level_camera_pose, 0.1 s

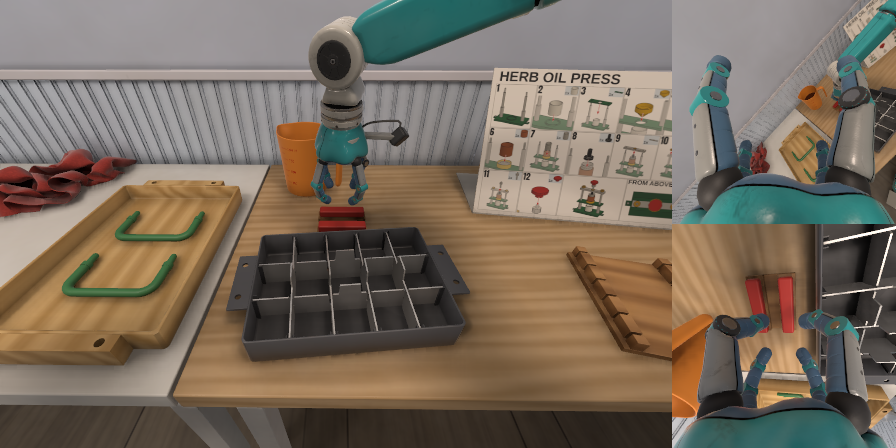R 9 257 425, 1 99 12, -76 8 -64, 47, tips 0 -30 123, 30 0 123, 0 30 123, -31 0 124. L -244 -224 190, 39 29 87, 92 -16 -36, 126, tips 0 73 123, 73 0 123, 0 -73 123, -73 0 123. Base. Head -20 38. Camera 364, 0 62 79, 100 0 0
R502564356501599512424508436047t500500500i500500500m500500500r500500500 L439444297539529587592484464126t500500500i500500500m500500500r500500500 B500500500 E500500

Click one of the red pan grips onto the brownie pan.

R503572358501599512428509431047
